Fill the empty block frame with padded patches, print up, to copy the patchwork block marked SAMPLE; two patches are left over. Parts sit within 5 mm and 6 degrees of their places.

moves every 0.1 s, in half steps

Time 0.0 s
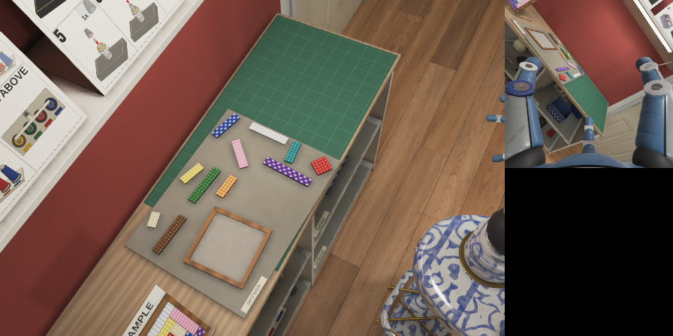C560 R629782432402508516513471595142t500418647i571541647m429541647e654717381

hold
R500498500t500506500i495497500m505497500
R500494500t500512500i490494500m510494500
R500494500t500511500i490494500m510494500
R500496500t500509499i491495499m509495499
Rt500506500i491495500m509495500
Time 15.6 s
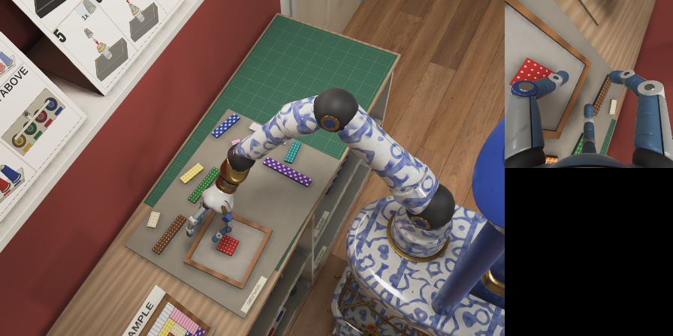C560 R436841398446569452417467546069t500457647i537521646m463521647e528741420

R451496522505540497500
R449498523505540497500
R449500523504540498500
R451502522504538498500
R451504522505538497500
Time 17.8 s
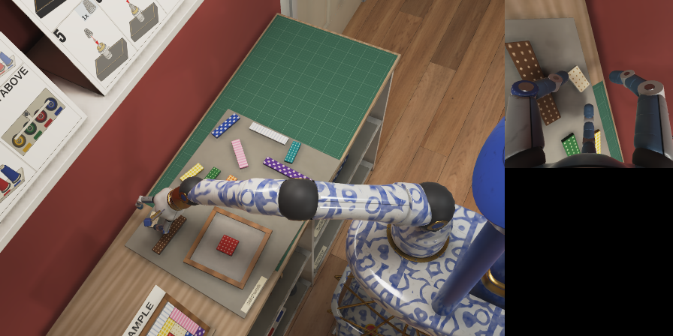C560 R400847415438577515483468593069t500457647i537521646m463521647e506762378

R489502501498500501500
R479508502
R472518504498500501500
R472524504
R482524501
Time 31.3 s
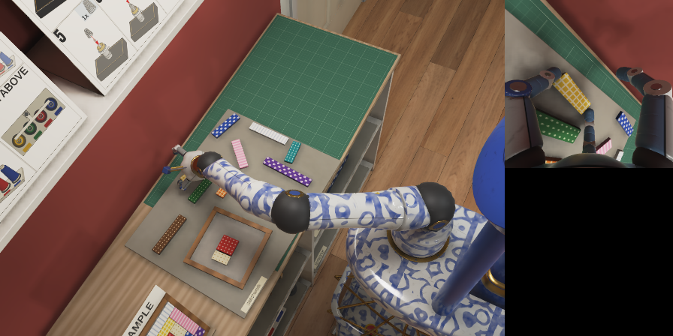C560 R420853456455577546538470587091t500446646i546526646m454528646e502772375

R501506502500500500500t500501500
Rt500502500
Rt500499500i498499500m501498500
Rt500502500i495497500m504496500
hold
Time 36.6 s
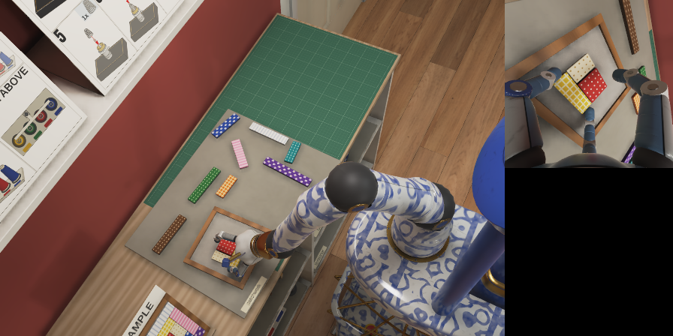C560 R456852386441577526506472596087t500446646i542524646m456527647e531732368

R500488500t500497500i503502500m498501500
R501482502t500496500i504502500m497501500
R502474504t500495500i508505500m494503500
R506468511t500497500m494502500
R521462534501500502500
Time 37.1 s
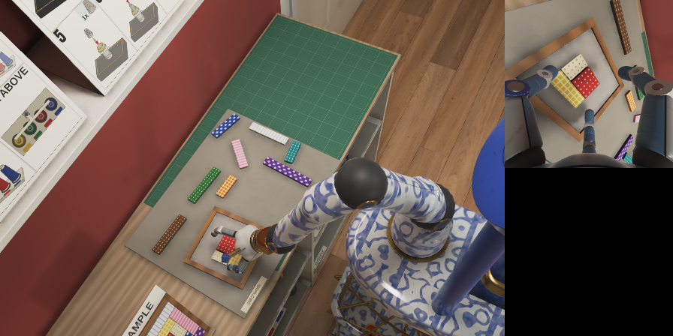C560 R457847387441577526506472596099t500441646i549528646m451530647e535729368

R538462561505500504500m498500500
R550470580505498504500
R555478589503498505500
R555486593503498505500
R551492595505500504500
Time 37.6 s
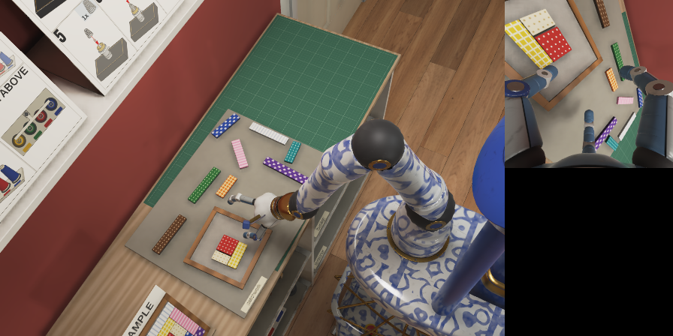C560 R470839410437573528506469595102t500441646i551529646m449530647e544721384

R544496594505500504500
R540498599504500507500
R538500600504498507500
R538502600505498504500
R542502598505498504500
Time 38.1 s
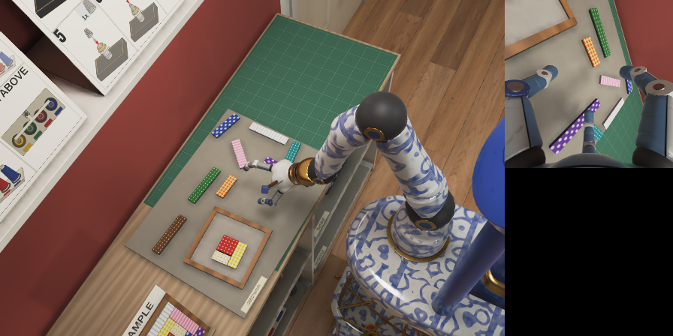C560 R480839436434568530507465594102t500441646i551529646m449530647e548721400

R547504595503500505500
R556506590503500505500e509510554
R560508586506498506500e510512552
R565510579506498506500e512516555
R567512573503500505500
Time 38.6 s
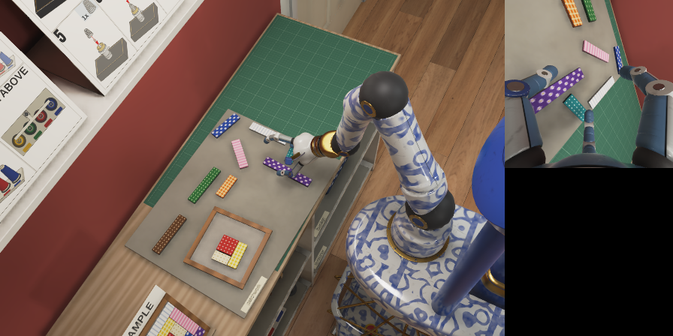C560 R496841460430564532507462592102t500441646i551529646m449530647e551723415

R560514561503500505500
R548518547
R531518531504500503500
R516514517
R506508506
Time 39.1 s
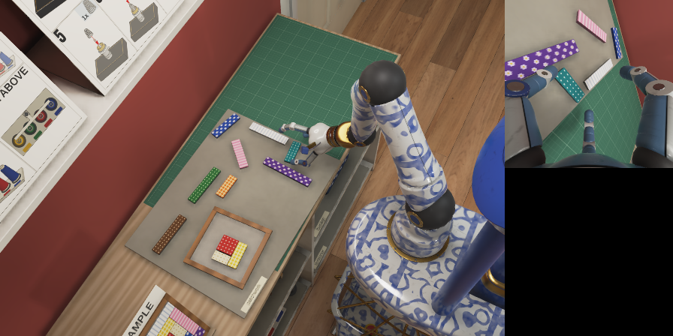C560 R505845469428561533508460591102t500441646i551529646m449530647e552728426

hold
hold
hold
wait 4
R492504507498500501500
R484508513
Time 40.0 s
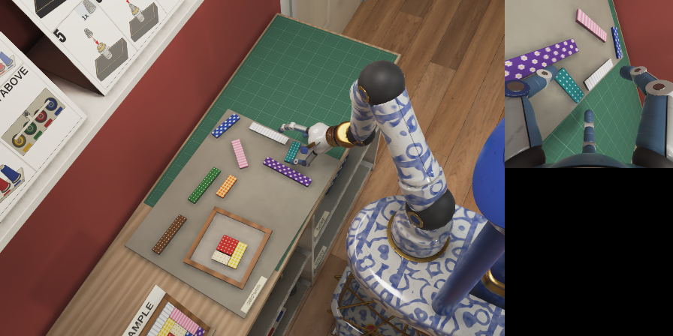C560 R504846470428561533508461592102t500441646i551529646m449530647e551729427

R481520515498500501500
R482528512498500501500
R487526509
R496520505
R501512502
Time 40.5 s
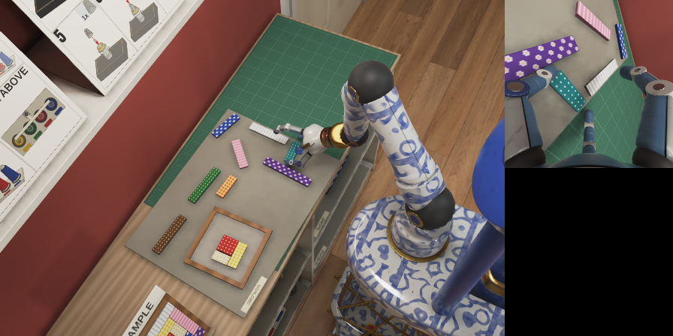C560 R501852472428561532508462592102t500441646i551529646m449530647e547734431

R501506502
R502506504
R502506504
hold
R502502504
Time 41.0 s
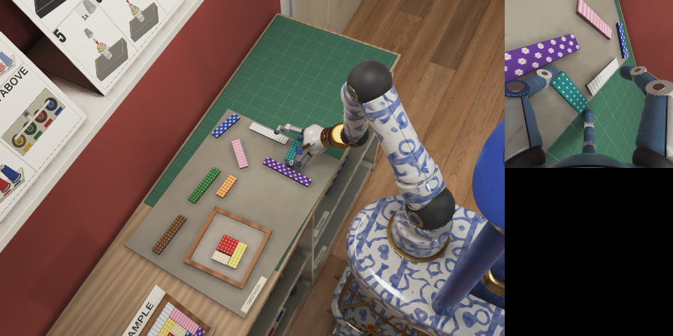C560 R501853472428561532508462592101t500441646i551529646m449530647e547735433

hold
hold
R501504502500500500500t500504500i497498500m502498500
R501504502498500501500t500506500i495497500m504497500
R502506504
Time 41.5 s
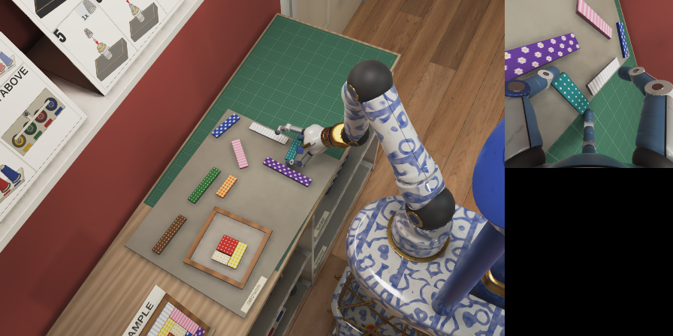C560 R501853473427561531509464593095t500445646i548528646m452528647e547736433

R501504502500500500500i496497500m504498500
Rm503498500
R500502500t500501500
Rt500502500m502499500
Rt500501500i496498500m504498500
hold
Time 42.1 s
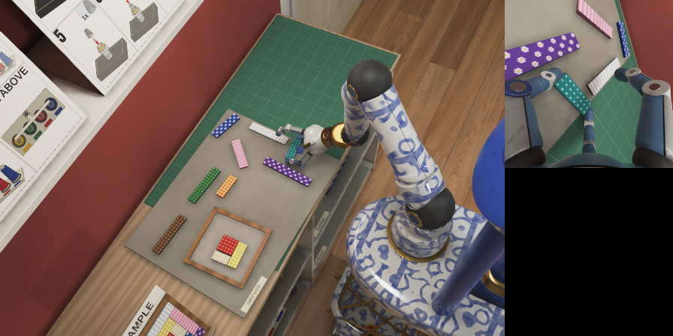C560 R501854473427561530509464593088t500447646i544525646m455527647e547736434

Rt500503501i495498500m504497500
Ri496498500m504496500
R500492500i498499500m503497500
R498482496502498499500t500502500m502497500
R489468483500490500500i501500500m501497500
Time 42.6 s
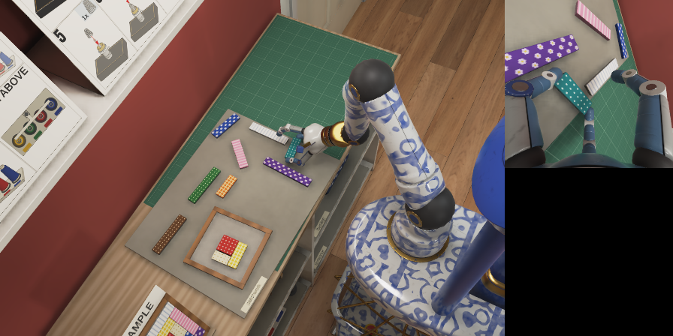C560 R501852473427562530508464593084t500447647i539523646m456526647e548735433

R481460469500480500500
R474464455500472500500i501501500
R468472445500466500500t500502500m501498500
R463480440500462500500i501501500
R463486440501460502500e494494489
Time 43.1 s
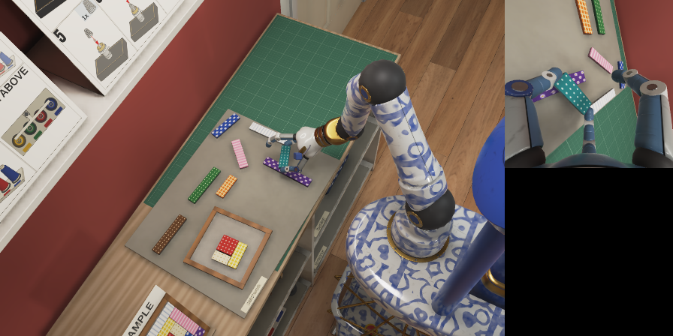C560 R494844460422562512485463592085t500447647i540523646m455526647e552728427

R462488439501460502500t500501500
R464490438500462500500
R465492439500462500500
R465494439500462500500t500503500i499499500m502497500
R465496439500462500500t500504500i498499500m503497500
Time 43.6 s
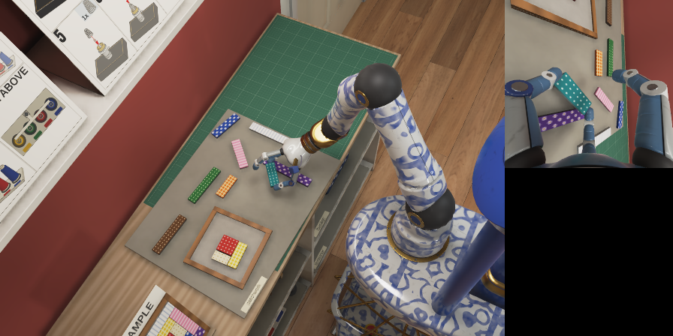C560 R483841441423562483452462579085t500447647i541523646m455526647e549728424

R465496439500462500500m504496500
R465498439501462502500t500503500m503497500
R465500439501462502500t500502500i501500500
R465500439498462501500m502497500
R465500439498462501500
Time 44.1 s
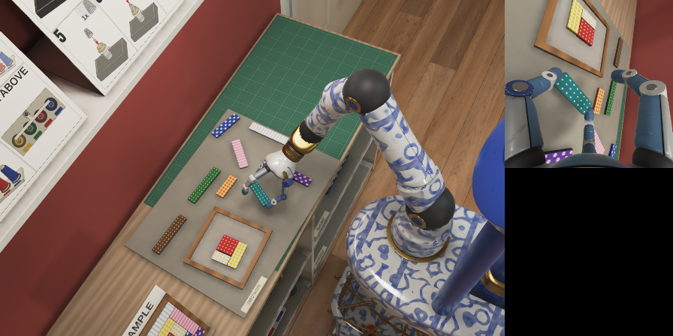C560 R475841425433562458428462558084t500448647i540523646m456526647e544731423

R466502441500462500500t500501500m502498500
R465504439501462502500
R463506440501462502500m501498500
R464508442500462500500
R466510441500464500500
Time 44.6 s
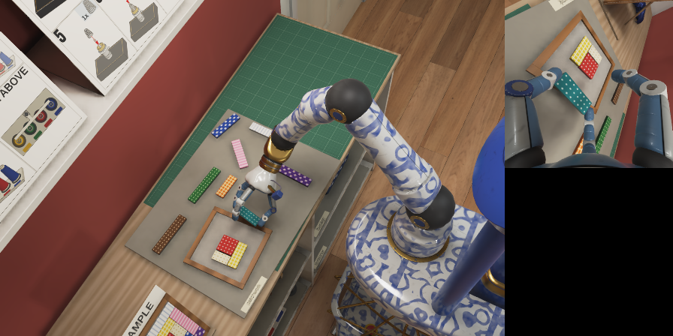C560 R466843408451562438413461530085t500447647i540523646m456526647e535736421

R468512445501466502500
R472514452499470503500
R477516462498476501500
R485516476500484500500
R492516486500492500500
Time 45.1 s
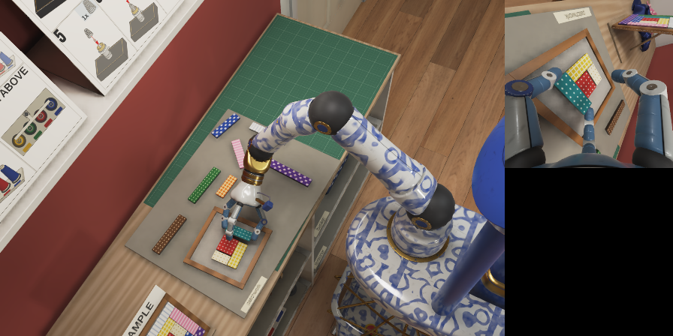C560 R460847398466562429409461510085t500447647i540523646m455526647e526743420

R497510495
hold
R500500500501500502500
hold
hold
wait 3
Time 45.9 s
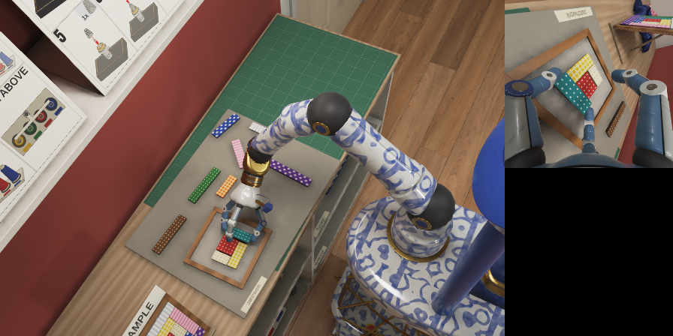C560 R460848397466561429409460510085t500447647i540523646m455526647e525744420

R498504505496502493500
R496510509493506488500
R495512507
R496510502498502496500
R499508498
